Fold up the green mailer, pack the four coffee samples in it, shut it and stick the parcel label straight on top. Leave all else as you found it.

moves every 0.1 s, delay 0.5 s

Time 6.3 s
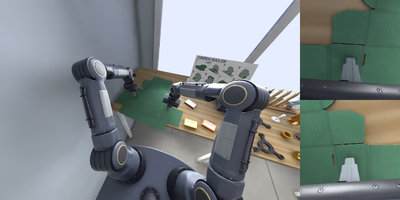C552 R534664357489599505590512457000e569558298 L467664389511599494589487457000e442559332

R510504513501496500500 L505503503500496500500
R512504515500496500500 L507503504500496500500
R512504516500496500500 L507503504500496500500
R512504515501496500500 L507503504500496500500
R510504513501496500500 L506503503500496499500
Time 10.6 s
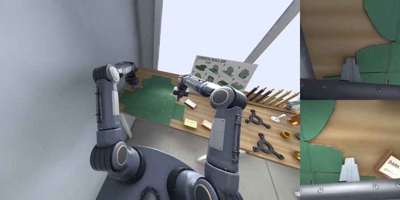C552 R559666379500600500598500480000e574575309 L463666413500600500589500454000e450573343

R495489501515500498500
R493487500516505498500
R492486500515511498500
R490484500510515500500 L502500498
R487483501504515503500 L501500498
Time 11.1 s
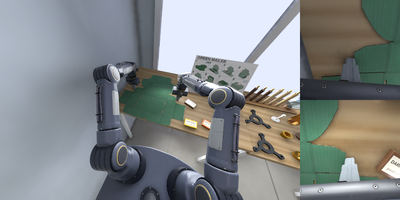C552 R557665379501600500598499479000e573575309 L464665412499600500589501454000e451572343

R480482504498507508500
R471482509495498513500
R460488513494492517500
R451497515492491518500
R458507514493494512500
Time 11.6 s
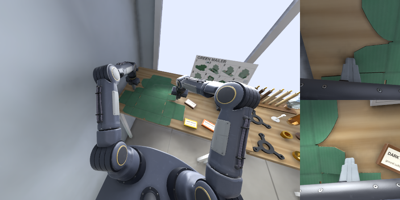C552 R556659380508597523594500466000e569562302 L464665412499600500589501454000e451572343

R462516512494497507500 L502499499
R473523508495500499500
R483525505496500493500 L502500499
R492518501498500491500 L503500498
R498509499498500493500 L505501498
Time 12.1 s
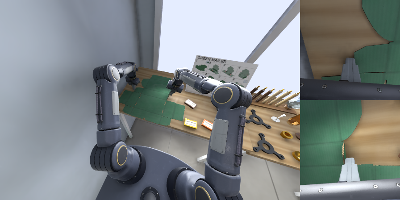C552 R540653385487598513593516466000e570569306 L464665412500600500589501454000e451572343

R501503499499500496500 L505499497
L506497497501500499500
L506493498507500496500
L506489498513500493500
L506487496515495492500
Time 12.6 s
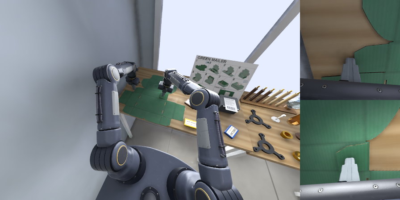C552 R528663389488599504594512467000e557584315 L464665412500600500589500454000e451572342

L507486495513489493500
L509485494507485495500
L512483493501485496500
L520482492494493494500
L530483489488502492500
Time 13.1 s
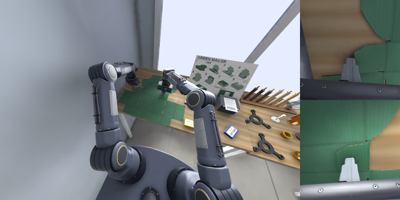C552 R528663390494600502594507467000e554585315 L465663412504599510589501455000e448567339

L541489486484508491500
L549498483483510492500
L544506485487506496500
L538516486491502499500
L528524489497500504500
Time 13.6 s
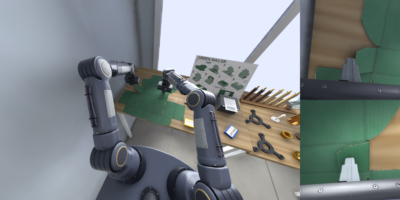C552 R528663390494600503594507467000e554585316 L468656411507597522597499474000e448558332

L516525493501500508500
L507517496503500508500
R500500498500500501500 L502506498503500506500
R502487498502500505500 L498487500500500499500
R505471497503500509500 L495471501497500492500
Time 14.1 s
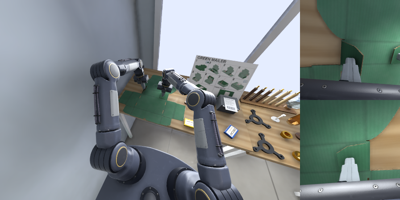C552 R527663390493600503594507467000e554585316 L490656403519598495592481467000e454566339

R512459495502500505500 L488460503498500495500
R516461489499500498500 L482460502501500502500
R516468474498500494500 L474467489503500507500
R513478456497500492500e513460475 L465478472503500509500
R510490440497500492500e515457468 L456491458503500508500
